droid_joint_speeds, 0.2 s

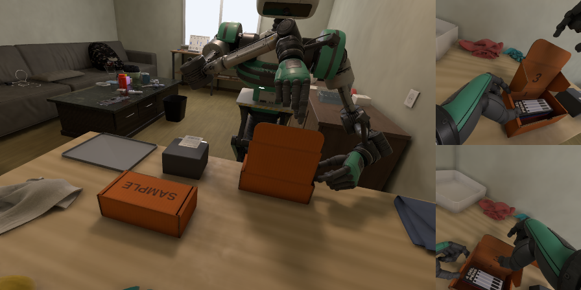R joints 80 11 -60 97 31 -91 69, 558 90 245, 16 21 -97, 99 2 17, 32, tips 15 14 124, 15 80 125, 7 43 74, -10 41 66, -22 39 59. L joints 9 34 -1 104 83 -48 16, 525 177 71, 7 -86 -50, -100 -4 -7, 24, tips 23 -19 124, 19 -72 125, 6 -44 72, -10 -41 64, -21 -39 58. Torso joints 214. Base. Camera 1093 17 412, -86 -19 -46, -26 96 8

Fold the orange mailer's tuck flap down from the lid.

[0.00, 0.00, 0.00, -0.02, 0.00, 0.02, -0.01, 0.66, 0.000, 0.000, 0.000, 0.000, 0.000, 0.000, 0.000, 0.000, 0.000, 0.000, 0.000, 0.000, 0.000, 0.000, 0.000, 0.00, 0.00, 0.00, 0.00, 0.00, 0.00, 0.00, 0.74, 0.000, 0.000, 0.000, 0.000, 0.000, 0.000, 0.000, 0.000, 0.000, 0.000, 0.000, 0.000, 0.000, 0.000, 0.000, 0.000, 0.000, 0.000, 0.00]
